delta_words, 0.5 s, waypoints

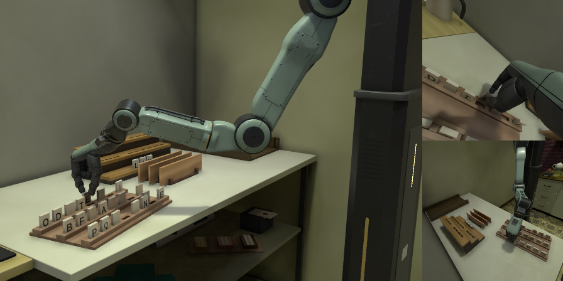R -353 415 1300, -5 100 2, -89 -5 46, 3, tips 19 40 149, 21 73 150, 8 53 89, -14 48 80. Base. Camera 477, 0 20 98, 100 -1 0

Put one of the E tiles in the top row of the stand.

R left 1 down 11 near 1 tipaway 0 close 3t501507499i501493499m500500499r500500500
